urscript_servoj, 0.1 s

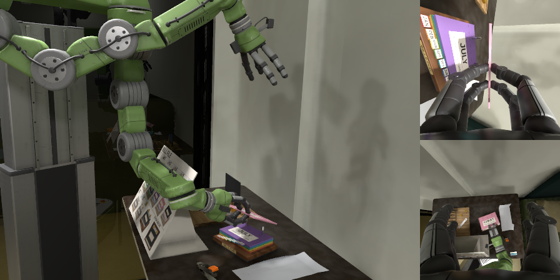R joints -56 58 47 16 151 107 -127, 464 405 563, 23 50 -83, 87 -48 -5, 126, tips 18 -74 147, 18 74 147, -18 74 147, -18 -74 147. L joints -11 -6 7 81 80 107 64, 427 366 139, 14 90 -41, 8 40 91, 0, tips 18 6 146, 18 -7 146, -18 -7 146, -18 6 146. Torso joints 812. Base. Camera 1063 -484 578, -66 72 -20, 73 68 2
servoj([-0.9720, 1.0044, 0.8278, 0.2860, 2.6387, 1.8660, -2.2184]) # right
rq_move(0) # right
set_thumb([0.018, -0.074, 0.147]) # right
set_index([0.018, 0.074, 0.147]) # right
set_middle([-0.018, 0.074, 0.147]) # right
set_ring([-0.018, -0.074, 0.147]) # right
servoj([-0.1898, -0.1108, 0.1156, 1.4208, 1.3957, 1.8707, 1.1110]) # left
rq_move(255) # left
set_thumb([0.018, 0.006, 0.146]) # left
set_index([0.018, -0.007, 0.146]) # left
set_middle([-0.018, -0.007, 0.146]) # left
set_ring([-0.018, 0.006, 0.146]) # left
set_torso([0.812])
set_base([0.000, 0.000, 0.0000])

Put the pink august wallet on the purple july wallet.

servoj([-0.9718, 1.0050, 0.8264, 0.2862, 2.6399, 1.8647, -2.2181]) # right
servoj([-0.3041, -0.0030, 0.0104, 1.1857, 1.1882, 1.9777, 1.3216]) # left
set_thumb([0.018, -0.018, 0.131]) # left
set_index([0.018, 0.027, 0.122]) # left
set_middle([-0.018, 0.028, 0.122]) # left
set_ring([-0.018, -0.029, 0.121]) # left
